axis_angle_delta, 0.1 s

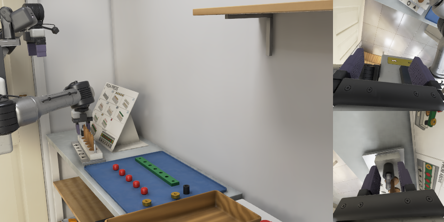R 521 202 69, 0 0 -100, 96 -27 0, 38. L 309 140 468, 0 0 -100, 0 -100 0, 94. Base. Camera -292 -1592 596, 58 78 -22, 80 -60 -3

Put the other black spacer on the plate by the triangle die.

right position: 0.0 -0.1 2.2
left position: 0.0 0.0 0.0
